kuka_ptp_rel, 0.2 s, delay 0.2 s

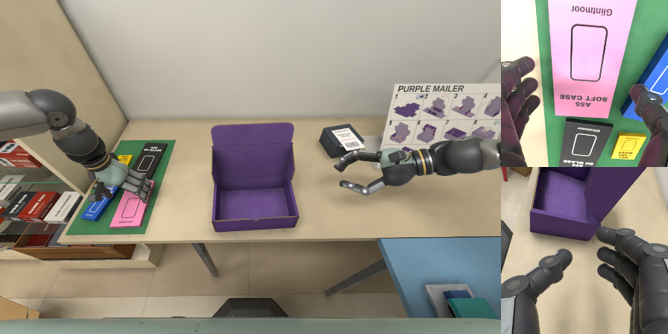R joints 87 89 -94 119 -39 37 116, 457 -252 169, 19 83 -53, 90 7 43, 26, tips 0 -22 145, 23 21 147, 0 21 147, -23 21 147. L joints 119 64 -131 111 -72 6 47, 467 385 61, 1 0 -100, -5 100 0, 99, tips 0 59 145, 23 -58 147, 0 -58 147, -23 -58 147. Torso joints 673. Base. Head 0 50. Camera 132 0 593, 64 0 -77, 0 -100 0

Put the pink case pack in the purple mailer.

R: GRIP(26.0)
L: PTP_REL {A1 -2.34, A2 -0.06, A3 -0.27, A4 -0.36, A5 1.92, A6 -1.57, A7 -0.17}
L: GRIP(100.3)
